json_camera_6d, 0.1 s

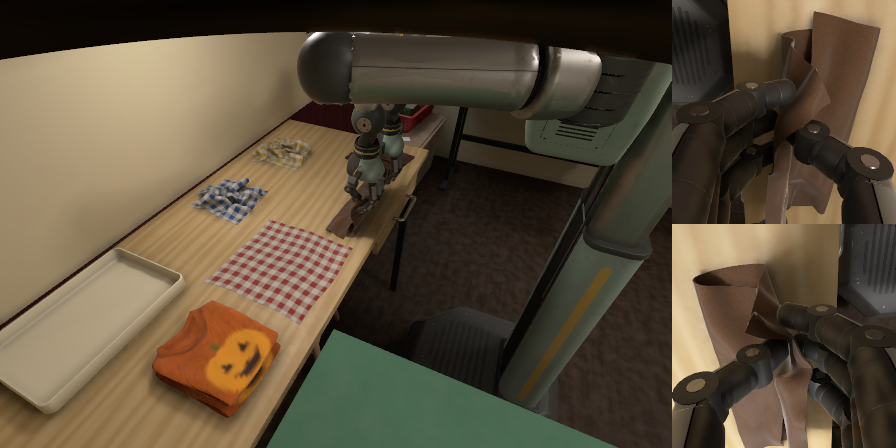R 140 -138 1093, -1 76 65, 89 30 -34, 0, tips 0 -5 143, 23 5 145, 0 12 147, -23 5 144. L 69 -54 973, -1 77 64, -89 -30 34, 0, tips 0 5 143, 23 -2 145, 0 -11 148, -23 -3 145. Base. Camera 1446, 1 -77 -64
{"right": {"position": [0.140, -0.138, 1.093], "rotation": [0.454, -0.573, 0.682, 0.891, 0.300, -0.340], "gripper": 0.000, "thumb": [0.000, -0.005, 0.143], "index": [0.023, 0.005, 0.145], "middle": [0.000, 0.012, 0.147], "ring": [-0.023, 0.005, 0.144]}, "left": {"position": [0.069, -0.054, 0.973], "rotation": [-0.455, 0.567, -0.686, -0.890, -0.302, 0.340], "gripper": 0.000, "thumb": [0.000, 0.005, 0.143], "index": [0.023, -0.002, 0.145], "middle": [0.000, -0.011, 0.148], "ring": [-0.023, -0.003, 0.145]}, "base": [0.000, 0.000, 0.000]}

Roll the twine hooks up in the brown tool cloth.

{"right": {"position": [0.133, -0.142, 1.094], "rotation": [0.454, -0.573, 0.682, 0.891, 0.301, -0.340], "gripper": 0.000, "thumb": [0.000, 0.000, 0.140], "index": [0.023, 0.006, 0.145], "middle": [0.000, 0.005, 0.144], "ring": [-0.023, 0.004, 0.144]}, "left": {"position": [0.061, -0.058, 0.975], "rotation": [-0.455, 0.567, -0.686, -0.890, -0.303, 0.340], "gripper": 0.000, "thumb": [0.000, -0.001, 0.140], "index": [0.023, -0.003, 0.145], "middle": [0.000, -0.003, 0.144], "ring": [-0.023, -0.003, 0.145]}, "base": [0.000, 0.000, 0.000]}
